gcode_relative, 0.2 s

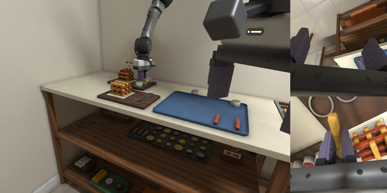R 289 -465 116, 0 0 -100, 97 25 0, 13. L 461 229 265, 0 0 -100, 0 -100 0, 94. Base. Camera 680 353 346, -42 -84 -35, -90 44 4

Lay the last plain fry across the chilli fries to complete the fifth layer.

T1 G91 G1 X32.0 Y-35.9 Z0.9 A-0.3 B0.3 C7.1 S10.3
